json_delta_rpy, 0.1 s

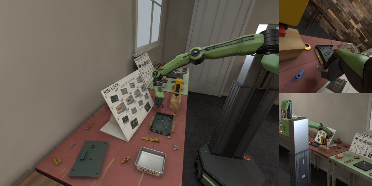R 79 -695 44, 10 -15 -98, 93 37 4, 0, tips 15 36 124, 17 56 126, 7 45 64, -10 43 56. Base. Camera 895 -710 550, -88 -13 -45, -16 99 3

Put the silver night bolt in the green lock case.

{"arm": {"position": {"x": 3.4, "y": -0.4, "z": 4.7}, "rotation": {"roll": -0.1, "pitch": -0.2, "yaw": 1.4}}}
